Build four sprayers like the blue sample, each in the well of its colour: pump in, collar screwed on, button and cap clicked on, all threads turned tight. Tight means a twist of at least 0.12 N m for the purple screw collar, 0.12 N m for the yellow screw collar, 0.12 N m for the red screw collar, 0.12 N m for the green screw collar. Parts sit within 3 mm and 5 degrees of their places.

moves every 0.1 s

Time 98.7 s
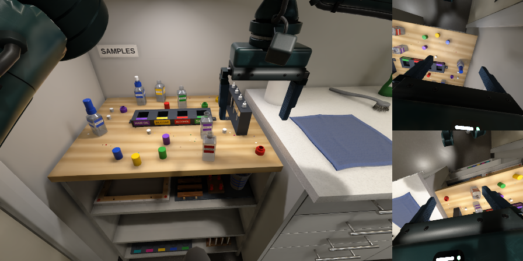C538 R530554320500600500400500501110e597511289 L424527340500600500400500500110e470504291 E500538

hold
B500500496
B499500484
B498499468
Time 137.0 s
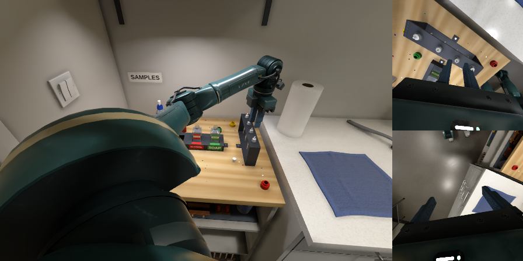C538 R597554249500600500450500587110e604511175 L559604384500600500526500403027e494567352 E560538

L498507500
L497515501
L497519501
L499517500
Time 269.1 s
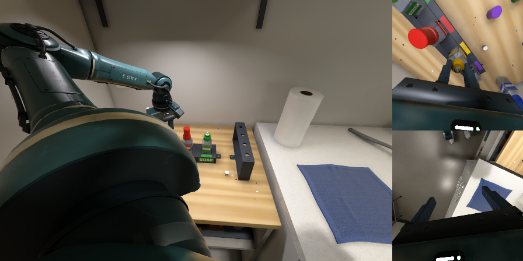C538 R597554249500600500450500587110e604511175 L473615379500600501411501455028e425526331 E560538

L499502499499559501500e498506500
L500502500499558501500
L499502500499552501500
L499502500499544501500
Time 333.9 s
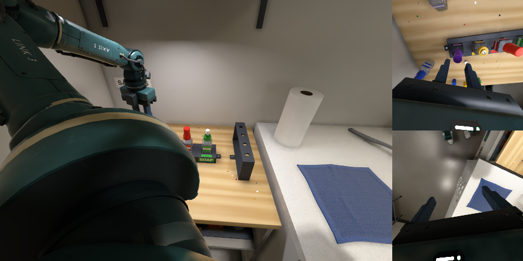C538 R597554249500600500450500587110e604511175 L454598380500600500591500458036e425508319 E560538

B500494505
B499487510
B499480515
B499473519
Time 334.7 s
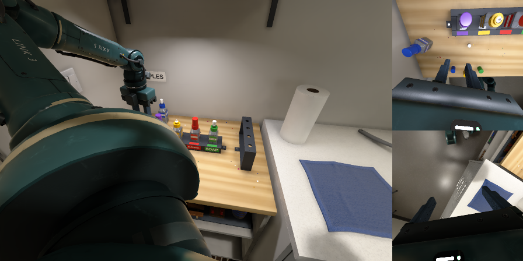C538 R597554249500600499450500587110e603511176 L454598380500600500591500458036e425508322 E560538

B499469523
B499473520
B499478517
B499483513
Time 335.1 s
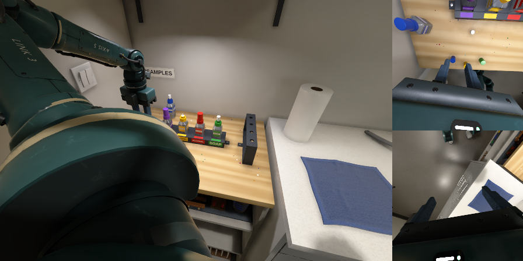C538 R597554249500600500450500587110e603511176 L454598380500600500591500458036e425508320 E560538

B500490508
hold
hold
hold
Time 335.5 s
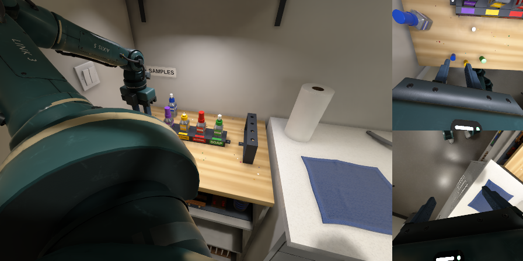C538 R597554249500600499450500587110e604511175 L454598380500600500591500458036e425508319 E560538

hold
hold
hold
hold
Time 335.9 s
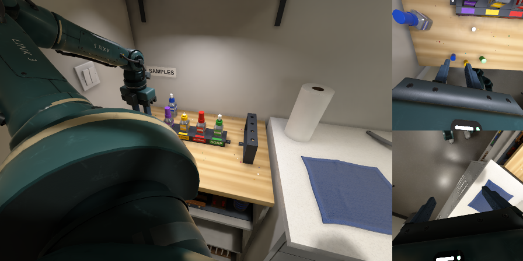C538 R597554249500600500450500587110e604511175 L454598380500600500591500458036e425508319 E560538

L506506504500492500494
L512512509500484500500
L518519514500477499500
L522523516500472499500
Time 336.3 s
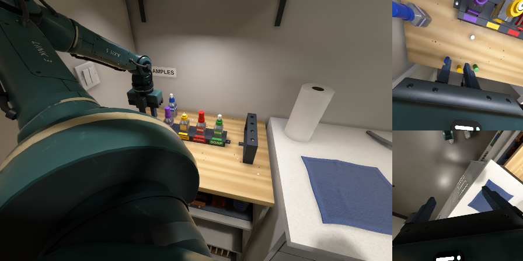C538 R597554249500600500450500587110e604511175 L459604384500600500599500483030e428510325 E560538

L524528517500469500500
L523531517500469500500
L521533516501471500500
L519534514501474500500
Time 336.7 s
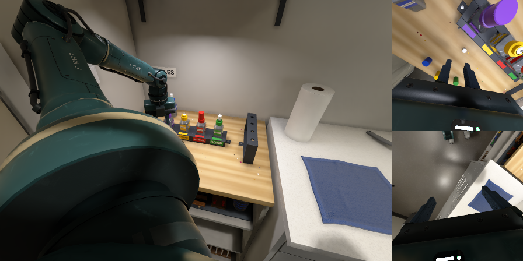C538 R597554249500600500450500587110e604511175 L469617391500600500596500527030e435518336 E560538

L515533511501481500500
L509529507500487500500
L504520504500493500500
L502513502
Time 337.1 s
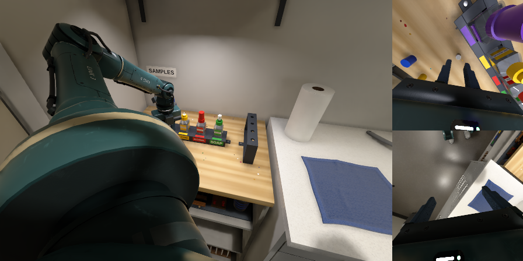C538 R597554249500600500450500587110e604511175 L472628393500600499590500543030e439528342 E560538

hold
hold
L500500499
hold
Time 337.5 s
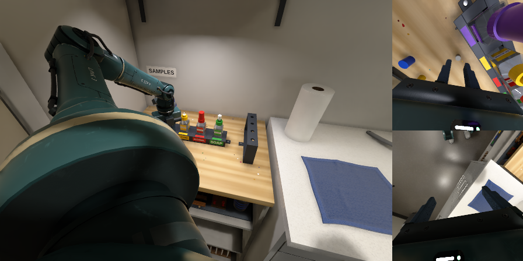C538 R597554249500600500450500587110e604511175 L472629393500600500590500543030e439529343 E560538

hold
hold
L500509501
L499518502
L499522502
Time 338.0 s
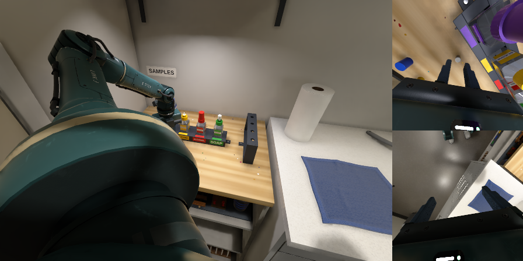C538 R597554249500600500450500587110e604511175 L472633394500600500591500542030e439532344 E560538

L499521502
L500516500
L500510500
L500505500
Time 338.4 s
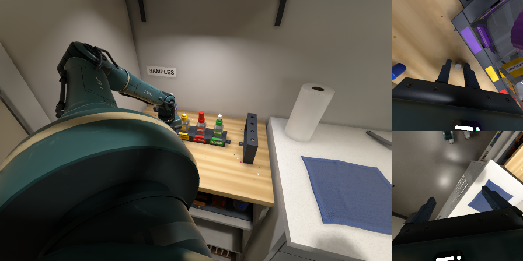C538 R597554249500600500450500587110e604511175 L472640394500600500590500543030e440537345 E560538

hold
hold
L500499500501500500470
hold
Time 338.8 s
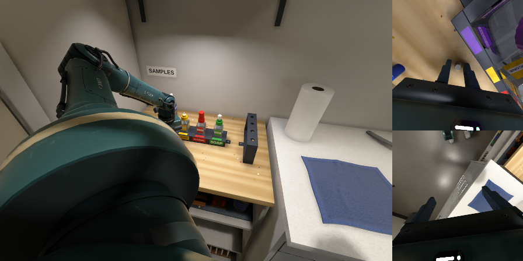C538 R597554249500600500450500587110e604511175 L472640394500600500590500543026e440537345 E560538

L500500500
hold
hold
hold
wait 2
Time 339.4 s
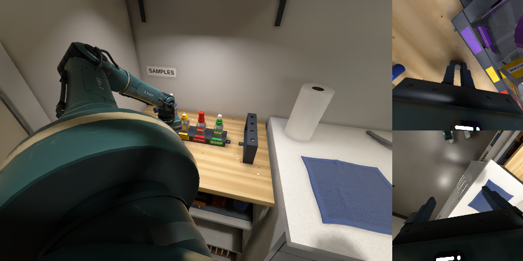C538 R597554249500600500450500587110e604511175 L472640394500600500590500543014e440537345 E560538

L500490500
L501479500
L504467503500503500500
L507460506499506500500
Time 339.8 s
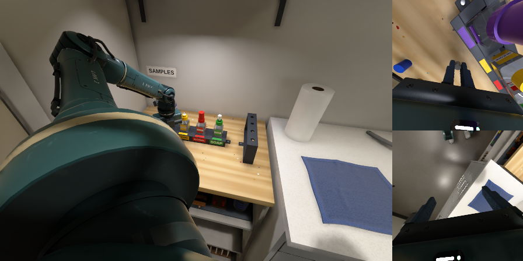C538 R597554249500600500450500587110e604511175 L473630395500600501592500540014e439532344 E560538

L510457511499509500500e497491496
L514457515500512500500e497499498
L517461517500515500500
L519466518500517500500
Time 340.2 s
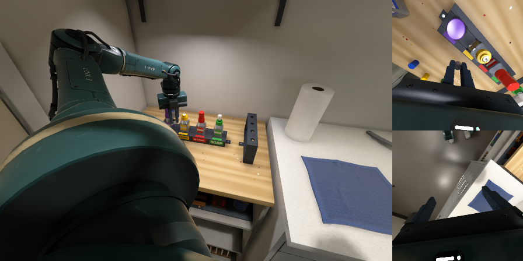C538 R597554249500600500450500587110e604511175 L479612401500600500598500521014e439530343 E560538

L519472519500517500500
L519477519500517500500
L516485517500515500500
L512493514499511501500
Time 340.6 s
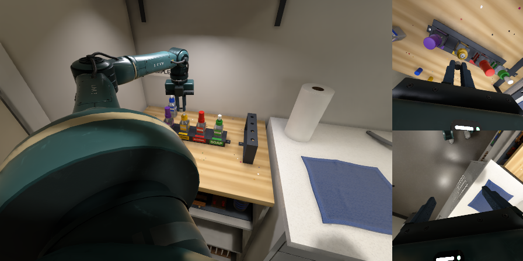C538 R597554249500600500450500587110e604511175 L487603409500600500600500498014e442544347 E560538

L508501509499507501500
L506507504500504500500
L503504502
hold
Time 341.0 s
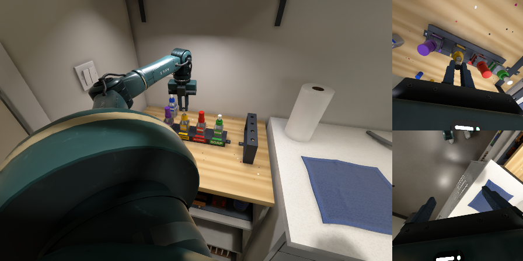C538 R597554249500600500450500587110e604511175 L489604411500600500600500493014e447557349 E560538

hold
hold
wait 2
L501503501
L501506502
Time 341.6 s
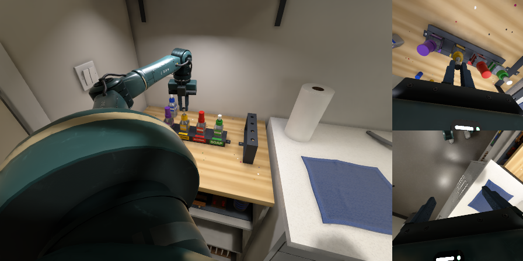C538 R597554249500600500450500587110e604511175 L489605411500600500600500493014e447557349 E560538

L501508502
L500508501
L500507501
L500505501
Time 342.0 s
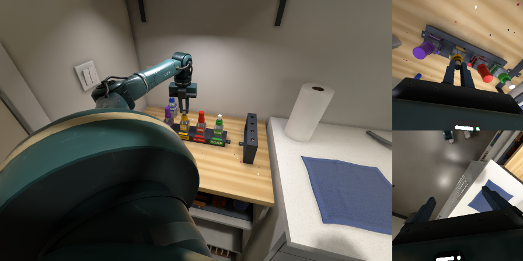C538 R597554249500600500450500587110e604511175 L489608412500600500600500493014e448559349 E560538

L500503500
hold
hold
L500505500
L500508500
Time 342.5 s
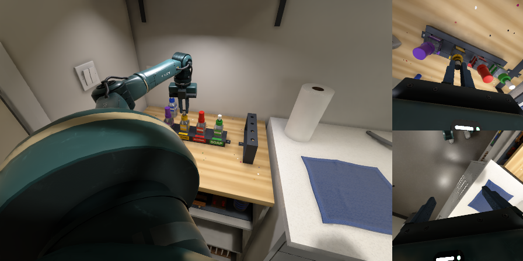C538 R597554249500600500450500587110e604511175 L489608412500600500600500493014e448559349 E560538

L500510500
L500513500
L501515500
L501517500
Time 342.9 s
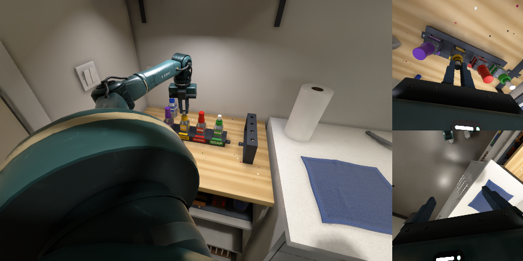C538 R597555249500600500450500587110e604511176 L489608413500600501600500493014e448559350 E560538

hold
hold
hold
L501509500
L501502499498501501513
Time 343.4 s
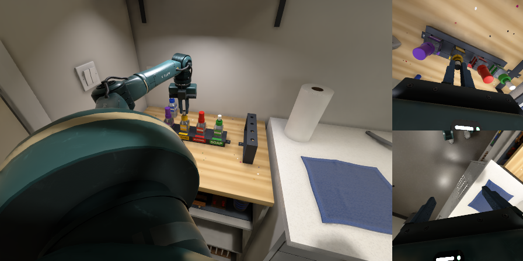C538 R597555249500600500450500587110e604511176 L489608413500600501600500493014e448559350 E560538

L501500499
hold
hold
L500498500
